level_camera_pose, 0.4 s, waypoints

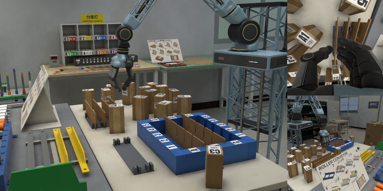R -127 352 1582, -9 100 -3, -93 -9 -35, 13, tips 0 -20 175, 30 17 178, 0 17 178, -30 17 178. Camera 548, 0 25 97, 100 2 0
R468588646491600497407491465013t500500500i500500500m500500500r500500500

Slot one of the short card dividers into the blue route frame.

R460591656491600497407490465013
